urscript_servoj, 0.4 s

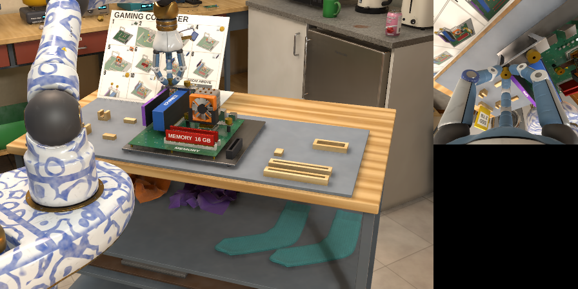R joints -52 55 -59 67 46 81 133, 586 221 126, 0 0 -100, -70 -71 0, 14, tips 0 -15 146, 14 7 147, -12 8 147. Torso joints 569. Base. Camera -476 -910 638, 67 60 -43, 66 -75 -2
servoj([-0.9005, 0.9623, -1.0330, 1.1745, 0.7976, 1.4058, 2.3173])
rq_move(230)
set_thumb([0.000, -0.015, 0.146])
set_index([0.014, 0.007, 0.147])
set_middle([-0.012, 0.008, 0.147])
set_torso([0.569])
set_base([0.000, 0.000, 0.0000])

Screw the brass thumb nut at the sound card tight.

servoj([-0.9049, 0.9698, -1.0467, 1.1694, 0.8104, 1.4155, 2.4286])
rq_move(229)
set_thumb([0.000, -0.017, 0.147])
set_index([0.015, 0.007, 0.147])
set_middle([-0.013, 0.007, 0.147])
set_base([0.000, 0.000, -0.0003])
